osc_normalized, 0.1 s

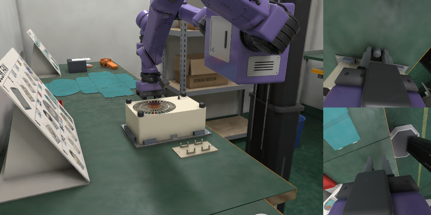R 356 -240 918, 0 0 -100, -100 -2 0, 26. L 383 25 816, 0 0 -100, -98 -22 0, 34. Base. Camera 508 963 1163, -16 -93 -32, -98 17 -1

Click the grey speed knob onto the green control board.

[0.000, 0.000, 0.000, 0.000, 0.000, 0.000, 0.44, 0.001, 0.000, -0.003, 0.000, 0.000, 0.000, 0.99, 0.000, 0.000, 0.000]
